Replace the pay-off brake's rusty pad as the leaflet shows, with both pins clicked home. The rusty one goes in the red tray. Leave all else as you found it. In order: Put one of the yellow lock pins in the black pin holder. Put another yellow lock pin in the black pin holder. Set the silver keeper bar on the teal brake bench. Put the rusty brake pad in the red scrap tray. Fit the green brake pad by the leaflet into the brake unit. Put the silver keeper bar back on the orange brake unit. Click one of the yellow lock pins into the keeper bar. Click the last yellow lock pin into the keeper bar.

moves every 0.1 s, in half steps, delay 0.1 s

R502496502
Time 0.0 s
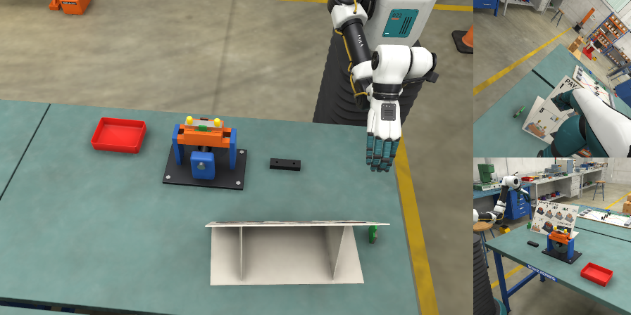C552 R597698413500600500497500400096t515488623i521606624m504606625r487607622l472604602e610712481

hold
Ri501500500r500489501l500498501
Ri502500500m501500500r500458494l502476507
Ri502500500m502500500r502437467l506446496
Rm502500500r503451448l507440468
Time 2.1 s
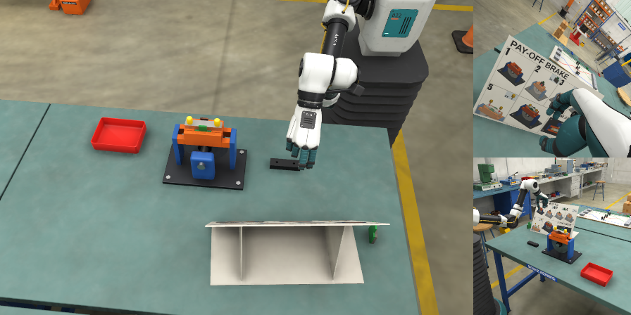C552 R547702410500600501480501402035t515521624i524571625m506572625r490540566l478539560e572712482

R402504497498510500500t500504499i500498499m500498499r500500499l501500500
R414502497498510500500t500497501i500503501m500502501r500500501
R436502498498508502500l500500501
R461498499
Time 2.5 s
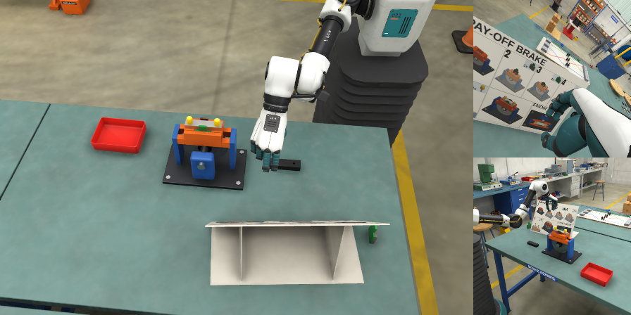C552 R527703408501600500473500404030t515525624i524570625m506570625r490540566l479539560e560707485

R482498500
R490496502500502500500
R496498503
hold
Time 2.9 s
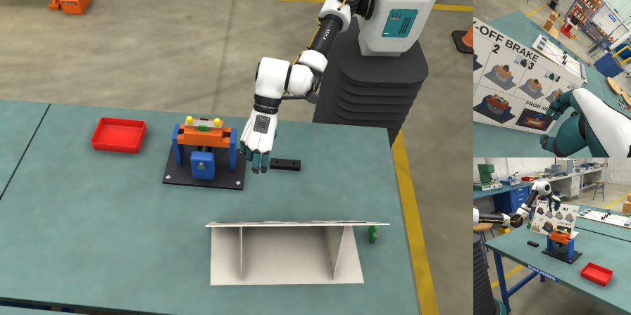C552 R522703408500600500472500404033t515523624i524571625m506571625r490540566l479539560e557705486

hold
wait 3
R505494503
R505492505
R505492505
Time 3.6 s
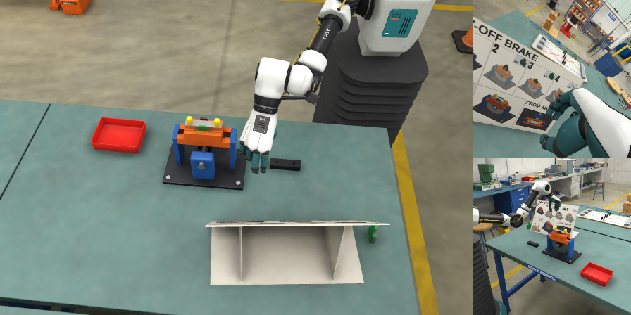C552 R522703408500600500471500404033t515523624i524571625m506571625r490540566l479539560e557705486

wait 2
R502496502
B499499501
B495496502
B490492504
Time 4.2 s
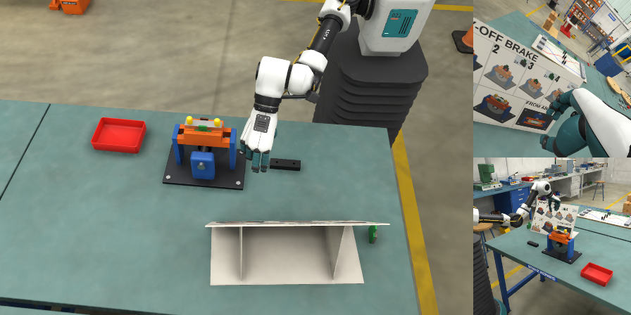C552 R523703408500600500472500404033t515523624i524571625m506571625r490540566l479539560e557705486

B486488505
B482484507
B478481509
B474478511
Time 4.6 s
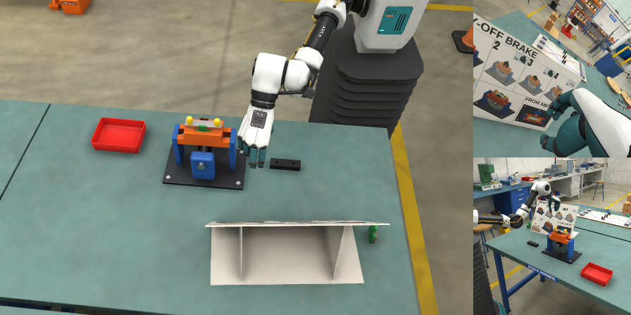C552 R520703412500600500473500404033t515523624i524571625m506571625r490540566l479539560e553705490

B470475512
B468472513
B466470514
B463468515
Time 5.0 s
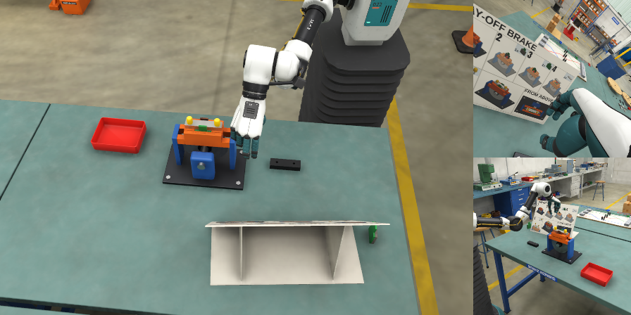C552 R516703420500600500476500403033t515523624i524571625m506571625r490540566l479539560e546705499

B462467516
B461466516
B461466516
B461466516
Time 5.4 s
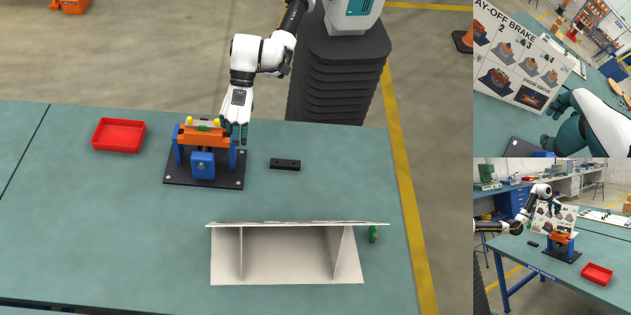C552 R508703431500600500481500402033t515523624i524571625m506571625r490540566l479539560e535705511

B461466516
B463467516
B464469515
B467472513
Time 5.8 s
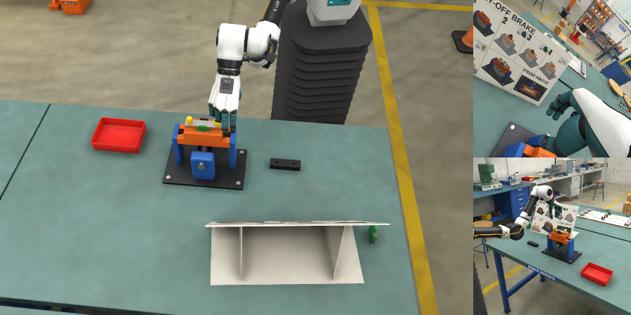C552 R501703442500600500486500401033t515523624i524571625m506571625r490540566l479539560e524705523

B470474512
B474477511
B476480510
B480483508
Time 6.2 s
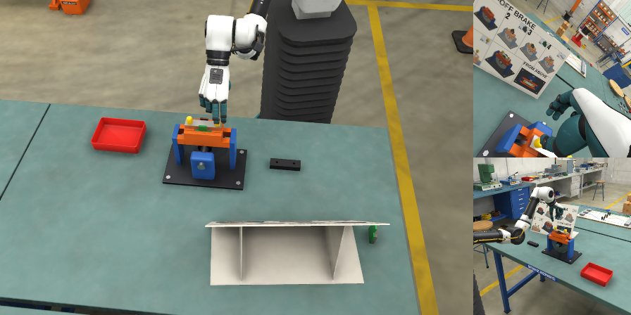C552 R495703450500600500489500401033t515523624i524571625m506571625r490540566l479539560e515705532

B484486507
B489490505
B493494503
hold
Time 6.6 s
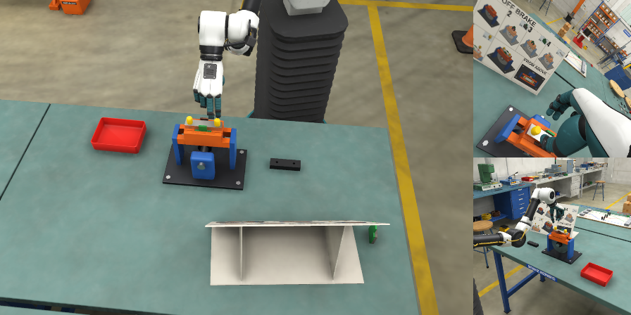C552 R491703454500600500491500400033t515523624i524571625m506571625r490540566l479539560e510705537

hold
R506508499
R504520499
R502520502
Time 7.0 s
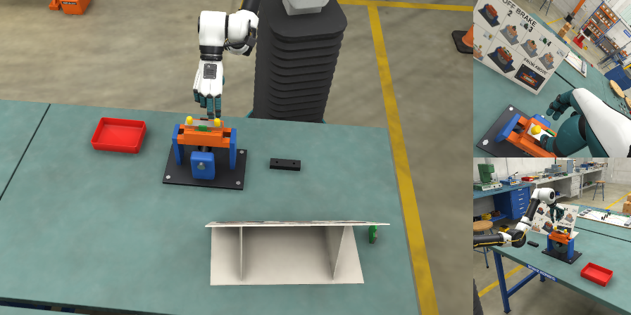C552 R491704454500600500491500400033t515523624i524571625m506571625r490540566l479539560e509705537

R501510504
R501504504
R502502502
R502500502
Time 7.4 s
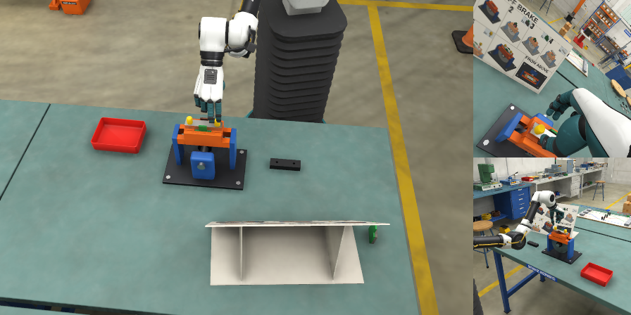C552 R491708454500600500491500400033t515523624i524571625m506571625r490540566l479539560e509708538

hold
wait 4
R501496504
hold
hold
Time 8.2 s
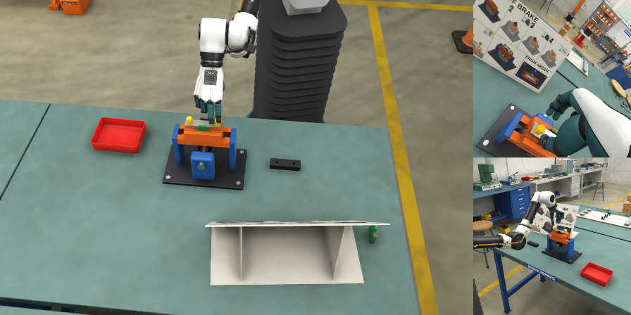C552 R491708454500600500491500400033t515523624i524571625m506571625r490540566l479539560e508708538

hold
R503514504
R503532506
R501538506
R501528504
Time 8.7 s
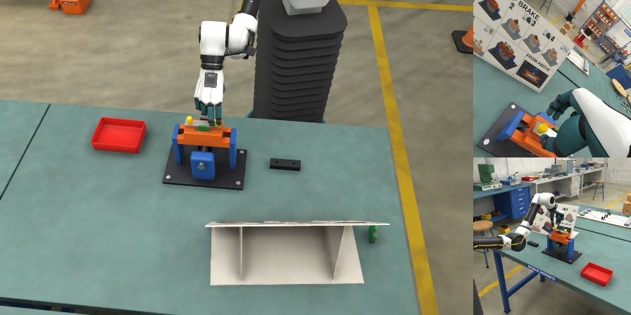C552 R491712454500600500491500400033t515523624i524571625m506571625r490540566l479539560e508711540

R503516504
R505506503
hold
R502498502
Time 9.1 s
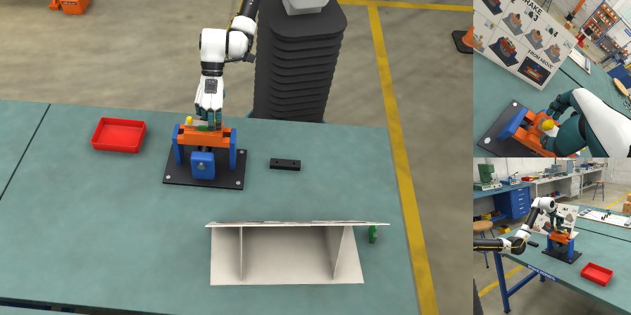C552 R491716454500600500491500400033t515523624i524571625m506571625r490540566l479539560e507714541

hold
hold
Rt500506500i500495500m500495500
hold
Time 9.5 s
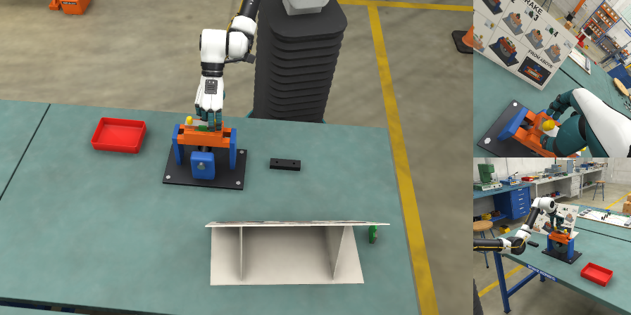C552 R491717454500600500491500400033t515523624i524571625m506571625r490540566l479539560e507714541

Ri500495500m500495500
Rt500505500i500495500m500495500
Ri500495500m500495500
Rt500504500i500495500m500495500
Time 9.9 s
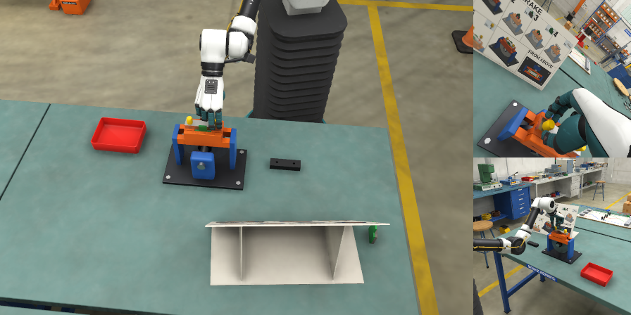C552 R491717454500600500491500400018t515530624i524564625m506564626r490540566l479539560e507714541

Rt500504500i500495500m500495500
Rt499500500i500495500m500495500
Rt500501500i500499500m500499500
Rt501510497i499496498m500496498r500500499l500500499
Rt502520493i498492496m500492495r500500497l500500497
